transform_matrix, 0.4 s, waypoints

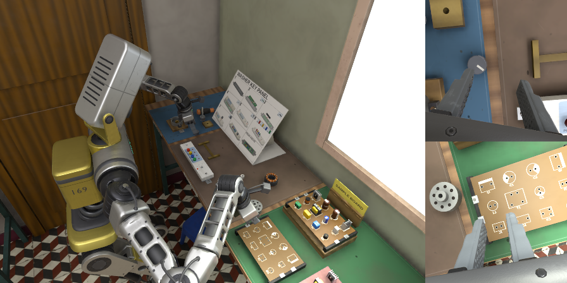R 428 -311 134, 43 0 -90, 0 -100 0, 25. L 435 302 71, 30 2 -95, -23 -97 -9, 54. Base. Camera 88 -790 932, 29 71 -64, 93 -38 0
right matrix: 0.902 -0.001 0.431 0.428 -0.002 -1.000 0.000 -0.311 0.431 -0.001 -0.902 0.134; gripper: 0.025
left matrix: 0.928 -0.226 0.296 0.435 -0.243 -0.970 0.024 0.302 0.282 -0.094 -0.955 0.071; gripper: 0.054
base: 0.000 0.000 0.000

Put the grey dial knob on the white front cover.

right matrix: 0.902 -0.001 0.431 0.428 -0.001 -1.000 0.000 -0.310 0.431 0.000 -0.902 0.133
left matrix: 0.923 0.097 0.371 0.453 0.091 -0.995 0.035 0.330 0.373 0.001 -0.928 0.054
